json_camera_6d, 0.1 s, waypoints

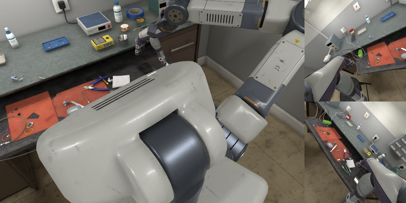R -7 -160 814, 5 69 72, -78 -42 46, 96, tips 15 -12 123, 21 106 124, 4 106 125, -13 107 122, -28 104 102. L -478 36 629, 5 69 72, 78 42 -46, 96, tips 15 12 123, 21 -106 124, 4 -106 125, -13 -107 122, -28 -104 102. Base. Camera 1503, -5 -69 -72
{"right": {"position": [-0.007, -0.160, 0.814], "rotation": [-0.621, 0.585, -0.522, -0.782, -0.419, 0.460], "gripper": 0.096, "thumb": [0.015, -0.012, 0.123], "index": [0.021, 0.106, 0.124], "middle": [0.004, 0.106, 0.125], "ring": [-0.013, 0.107, 0.122], "little": [-0.028, 0.104, 0.102]}, "left": {"position": [-0.478, 0.036, 0.629], "rotation": [0.620, -0.585, 0.522, 0.783, 0.422, -0.457], "gripper": 0.096, "thumb": [0.015, 0.012, 0.123], "index": [0.021, -0.106, 0.124], "middle": [0.004, -0.106, 0.125], "ring": [-0.013, -0.107, 0.122], "little": [-0.028, -0.104, 0.102]}, "base": [0.000, 0.000, 0.000]}

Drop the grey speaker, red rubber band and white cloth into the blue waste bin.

{"right": {"position": [-0.006, -0.160, 0.814], "rotation": [-0.621, 0.584, -0.523, -0.782, -0.421, 0.458], "gripper": 0.096, "thumb": [0.015, -0.012, 0.123], "index": [0.021, 0.106, 0.124], "middle": [0.004, 0.106, 0.125], "ring": [-0.013, 0.107, 0.122], "little": [-0.028, 0.104, 0.102]}, "left": {"position": [-0.478, 0.036, 0.629], "rotation": [0.620, -0.584, 0.524, 0.783, 0.421, -0.458], "gripper": 0.096, "thumb": [0.015, 0.012, 0.123], "index": [0.021, -0.106, 0.124], "middle": [0.004, -0.106, 0.125], "ring": [-0.013, -0.107, 0.122], "little": [-0.028, -0.104, 0.102]}, "base": [-0.046, -0.129, 0.263]}
